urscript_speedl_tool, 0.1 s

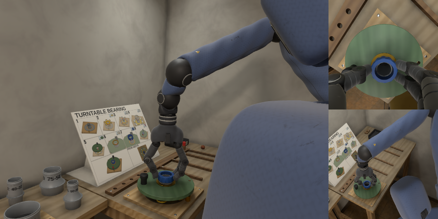R 18 332 726, 0 100 0, 100 0 5, 47, tips 0 -35 176, 15 34 178, -15 35 177. Base. Camera 417, 1 15 99, 100 -4 0

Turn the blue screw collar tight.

speedl(in_tool([0.000, 0.000, 0.000, 0.02, -0.01, 1.83]), a=5)
rq_move(201)
set_thumb([0.000, 0.000, 0.000])
set_index([0.000, 0.000, 0.000])
set_middle([0.000, 0.000, 0.000])
set_base([0.000, 0.000, 0.00])
